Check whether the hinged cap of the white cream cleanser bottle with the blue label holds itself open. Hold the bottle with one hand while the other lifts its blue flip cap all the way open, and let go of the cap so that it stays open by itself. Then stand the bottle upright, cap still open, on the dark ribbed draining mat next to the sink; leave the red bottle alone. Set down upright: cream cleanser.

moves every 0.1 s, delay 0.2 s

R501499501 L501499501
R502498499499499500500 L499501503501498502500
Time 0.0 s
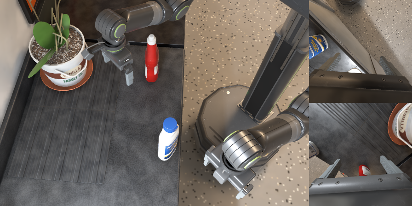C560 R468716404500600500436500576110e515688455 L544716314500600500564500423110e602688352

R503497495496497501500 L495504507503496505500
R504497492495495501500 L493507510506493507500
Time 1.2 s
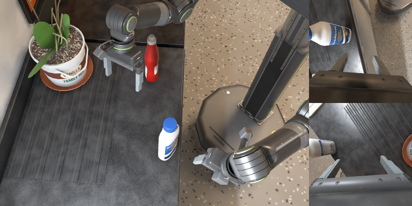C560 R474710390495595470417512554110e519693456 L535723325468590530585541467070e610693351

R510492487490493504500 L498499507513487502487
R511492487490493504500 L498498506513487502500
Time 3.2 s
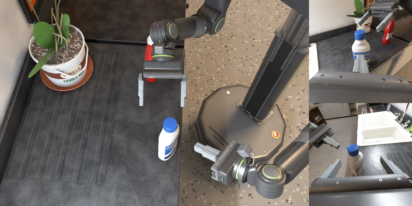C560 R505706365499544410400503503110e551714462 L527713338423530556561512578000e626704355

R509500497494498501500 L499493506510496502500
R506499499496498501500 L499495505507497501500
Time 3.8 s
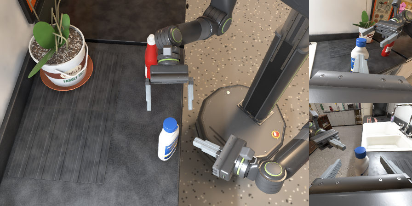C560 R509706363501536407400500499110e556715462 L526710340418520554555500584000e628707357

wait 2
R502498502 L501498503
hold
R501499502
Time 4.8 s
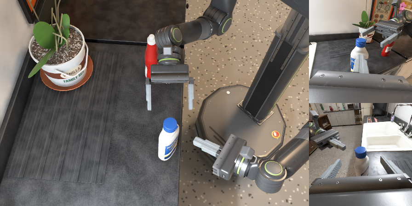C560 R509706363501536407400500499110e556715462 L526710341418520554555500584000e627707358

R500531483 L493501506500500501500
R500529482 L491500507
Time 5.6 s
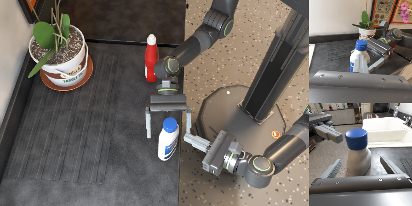C560 R509727348501536407400500499109e556712455 L519711345418519554555500584000e622707361

hold
R500499502
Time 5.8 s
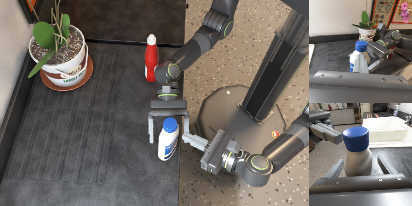C560 R509728345501536407400500499090e555711453 L518711345418519554555500584000e621707361

R500499502500500500460
R500499502500500500460
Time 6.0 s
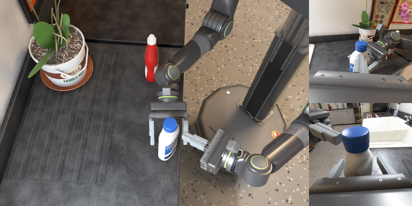C560 R509728345501536407400500499090e555711453 L518711345418519554555500584000e621707361

R501499502500500500460
R501499502499500500460
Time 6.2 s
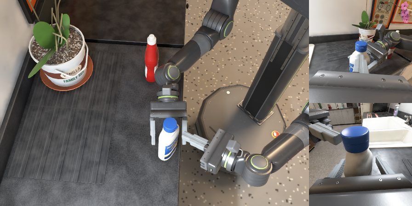C560 R509728345501536407400500499069e555711453 L518711345418519554555500584000e622707361

R501499502499500500490
R500499502500500500490
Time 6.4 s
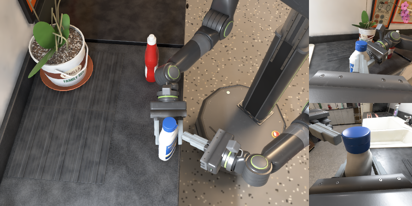C560 R509728345501536407400500499058e555711453 L518711345418519554555500584000e622707361

R500500502500500500490
R500501502
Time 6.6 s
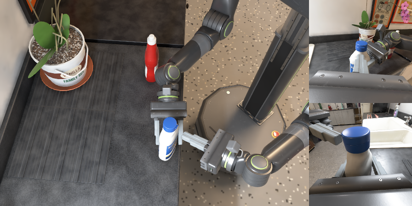C560 R509728345501536407400500499058e555711453 L518711345418519554555500584000e622707361

R500503502
hold
hold
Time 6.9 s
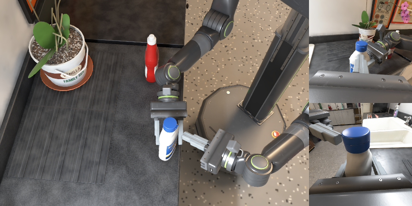C560 R509728345500535406400500500058e555711453 L518711345418519554555500584000e622706361

hold
hold
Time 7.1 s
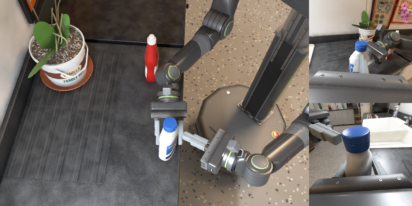C560 R509728345500535406400500500058e555711453 L518711345418519554555500584000e621706361

hold
hold
L499500501
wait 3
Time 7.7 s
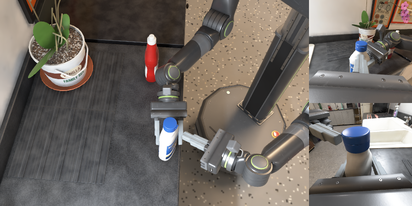C560 R509728345500535406400500500058e555711453 L518711345418519554555500584000e621706361

R500505502 L493499508500494500500
R500506502 L486498514500488500500
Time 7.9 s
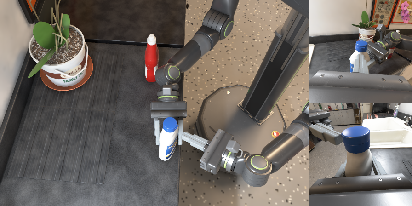C560 R509728345500535406400500500058e555711453 L518711345418519554555500584000e621706361

L487497513500491500500
L491498507
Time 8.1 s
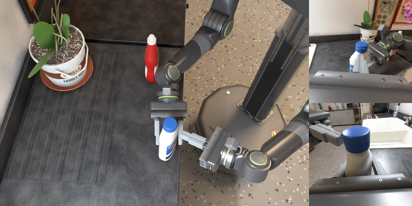C560 R509728345500535406400500500058e555711453 L515711348413519547547500588000e621709366

L496496502499499499500
R501506502501499500500 L498492501499499498500
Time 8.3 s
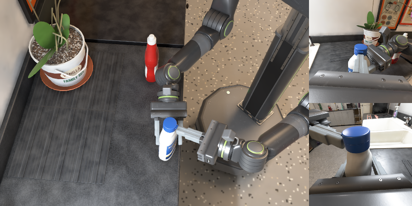C560 R509728345500535406400500500058e555711453 L513710349412519544545500589000e621710368

R501506502 L499489501498500496500
L499487502497501495500
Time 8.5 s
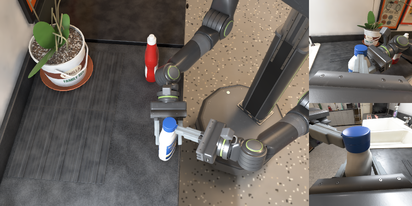C560 R509728345500535406400500499057e555711453 L513709349412521543544500590000e620710368

L498483502497501495500
L500487502497500493500
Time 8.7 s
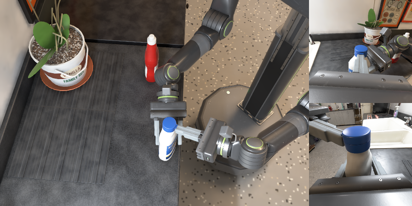C560 R508728345501535406400500499057e555711453 L513707349413525543545500589000e619709367

L499491502496499491500
L496491503495500490500
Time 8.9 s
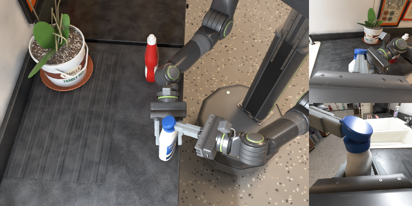C560 R509728344501535406400499499057e555711453 L513704350415531543545500589000e618708366

L492491505496500491500
L488491506497500493500
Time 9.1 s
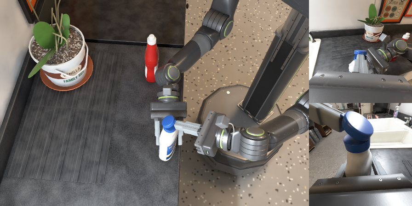C560 R509728344501535406400499499057e555711453 L512702350417539541545500590000e615706365

L485494508
L484496509
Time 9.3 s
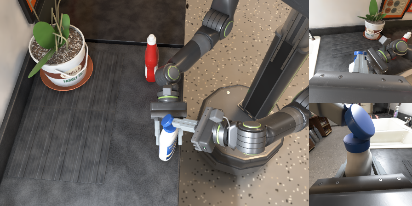C560 R509728344501535406400499499057e555711453 L510700351420544540544500590000e611704365

L482499510
L481500510
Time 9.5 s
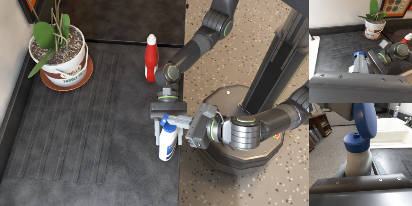C560 R509728344501535406400500499057e555711453 L506699353420545540545500589000e608703367

L482502510
L484503509
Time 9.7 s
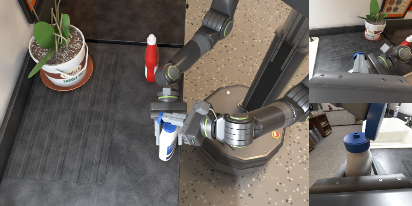C560 R509728344501535406400499499057e555711453 L502699355420545540545500589000e604702368

L488503507
L493502504
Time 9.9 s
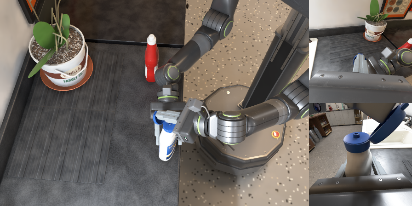C560 R509728345501535406400500499057e555711453 L498700357420545540545500589000e602701370

L504497499
L515494494
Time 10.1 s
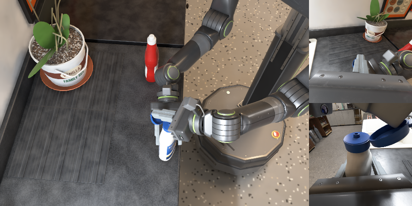C560 R508728345501535406400500499057e555711453 L497701358420545540545500589000e601700370

R501505502501500500490 L529492487
R501502501500500500460 L539492482
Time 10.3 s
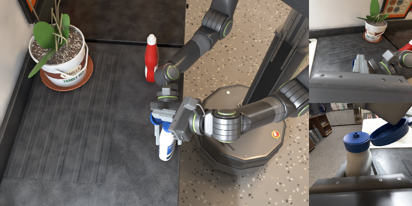C560 R508729345501535406400500499049e555711453 L499700356420545540545500590000e603701369

R501498501500500500460 L533494486
R501498501500500500460 L516496495
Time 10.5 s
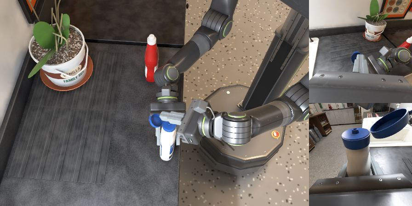C560 R508730345501536407400500499048e555711453 L507698352420545540544500590000e609703366

hold
hold
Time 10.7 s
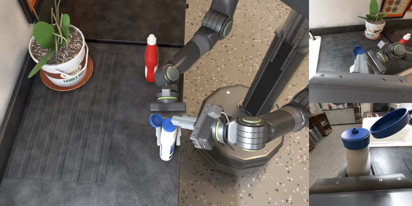C560 R509730345501536407400500499048e555711453 L511697350420545540544500590000e612704364

R492491504500502500500 L507499499
R485484506500505500500 L515498495
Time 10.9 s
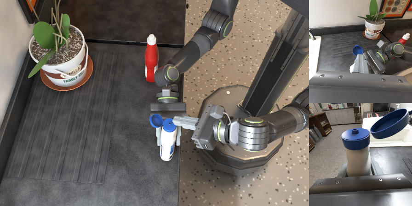C560 R508730345501536407400501499048e555711453 L511697350420545540545500590000e612704364

R479482507499510501500 L523497491
R475488509499515501500 L527497490
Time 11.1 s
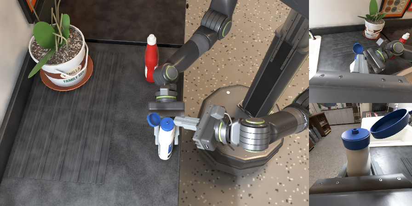C560 R505728346498537407400501502048e553711454 L514697349420545540545500590000e614704362

R472491511500518500500 L524497492
R470492511500519500500 L517498495500500499500
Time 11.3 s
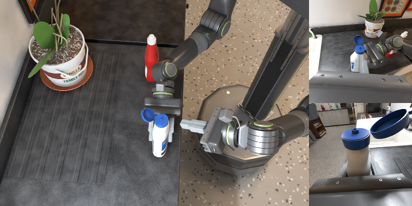C560 R499726348488536408401500513048e554712455 L520697346420545540545500590000e619705360

R469494510499519500500 L508499498
R469496511499519500500
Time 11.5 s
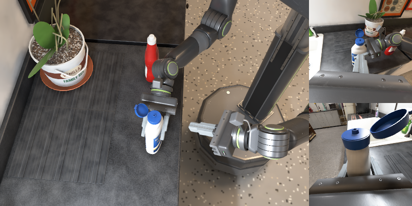C560 R493725350475537410404500527048e554712455 L524696344420545540544500590000e623705358

R469495511499519500500
R469495512500519501500
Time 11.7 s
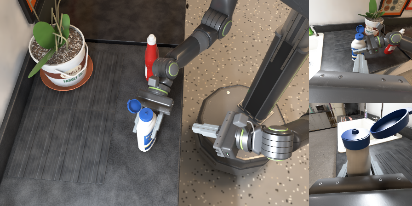C560 R486725352462536415409500541048e554712455 L524696344420546540544499590000e623705358

R470495512500519501500
R471495512500519500500
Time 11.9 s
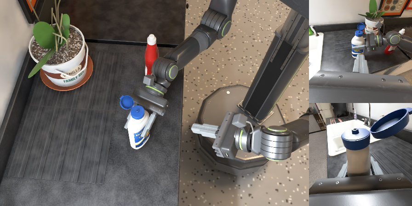C560 R479724354451536421415500553048e553711454 L524696344420546540544499590000e623705358

R471496512500519500500
R470495512499519500500
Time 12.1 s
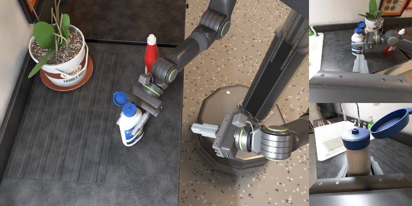C560 R472724357440537429424500565048e552710453 L524696344420546540545500590000e623705358

R471496513499519500500
R471495513500519501500
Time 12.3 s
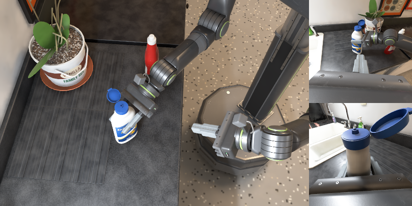C560 R465724359430536438434500575048e550708451 L524696344420546540544500590000e623705358

R471495514500519501500
R472496514500519500500
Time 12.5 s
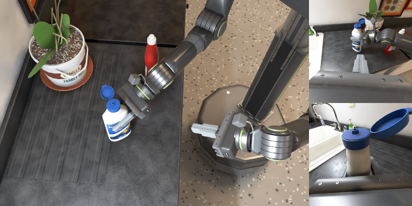C560 R459724362422536449445500583048e547706449 L524696344420546540544500590000e623705358

R472497514500518500500
R473497514500518500500
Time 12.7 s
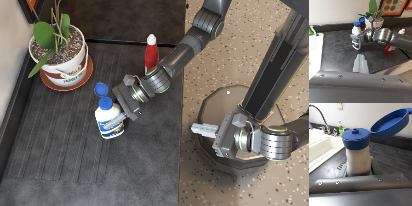C560 R452724365416536460457500590048e543703446 L524696344420546540545500590000e623705358

R474499513500516500500
R477502512500513501500
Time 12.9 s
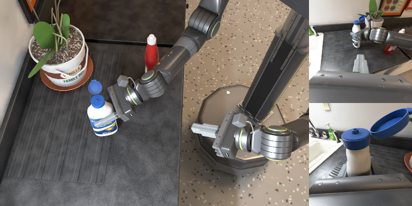C560 R446724367411536472470500595048e539698443 L524696344420546540544500590000e623705358

R483505510500507500500
R491506507
